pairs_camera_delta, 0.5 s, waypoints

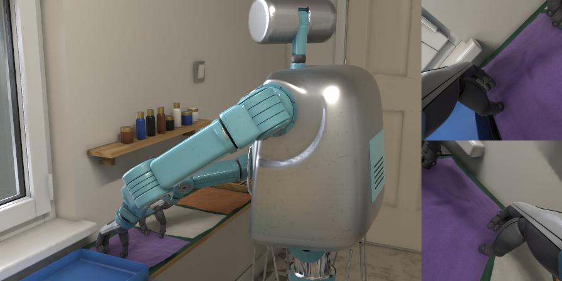R -190 309 1706, 1 98 22, -88 -9 46, 42, tips 15 17 125, 21 72 126, 4 76 126. L -287 347 1536, 0 98 21, 88 10 -46, 40, tips 15 -21 124, 21 -75 126, 4 -75 125. Base. Camera 678, -1 -98 -21

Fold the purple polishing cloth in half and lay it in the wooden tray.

R: position x=+2 y=+5 z=+1 rotation rx=-0.2 ry=+0.2 rz=-0.4 grip=-7 thumb thumb_x=+0 thumb_y=+7 thumb_z=-1 index index_x=+0 index_y=-9 index_z=-1 middle middle_x=+0 middle_y=-2 middle_z=-1 | L: position x=+2 y=+5 z=+0 rotation rx=-0.3 ry=+0.1 rz=-0.5 grip=-23 thumb thumb_x=+0 thumb_y=-7 thumb_z=+0 index index_x=+0 index_y=+3 index_z=-1 middle middle_x=+0 middle_y=+9 middle_z=+0 | base forward=+0 left=+0 turn_left=+0.0
